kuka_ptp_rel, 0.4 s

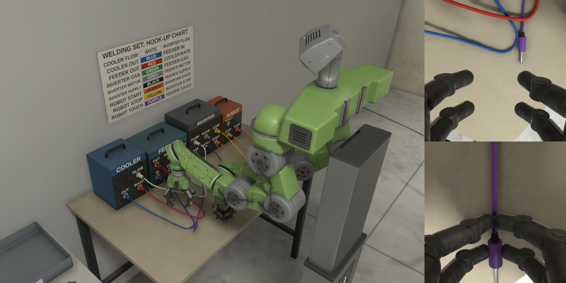R joints -39 -21 62 47 145 107 -41, 387 41 34, 2 -1 -100, -69 -72 -1, 0, tips 18 -7 143, 18 6 142, -18 12 144, -18 -13 144. L joints 2 -24 85 42 47 -130 76, 484 215 166, 0 0 -100, -85 -52 0, 44, tips 19 30 146, 18 -30 146, -18 -30 146, -18 30 146. Torso joints 841. Base. Camera -419 1025 1227, 56 -63 -53, -74 -67 1

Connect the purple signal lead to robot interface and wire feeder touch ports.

R: PTP_REL {A1 4.24, A2 -9.18, A3 11.91, A4 4.23, A5 -4.42, A6 10.06, A7 -16.98}
R: SET_thumb({thumb_x 0.0, thumb_y 1.2, thumb_z -0.4})
R: SET_index({index_x 0.0, index_y -2.2, index_z -1.3})
R: SET_middle({middle_x 0.0, middle_y -1.5, middle_z -1.1})
R: SET_ring({ring_x 0.0, ring_y 2.0, ring_z -1.1})
L: PTP_REL {A1 -8.05, A2 3.27, A3 -8.09, A4 -1.51, A5 -6.09, A6 10.06, A7 1.97}
L: GRIP(43.4)
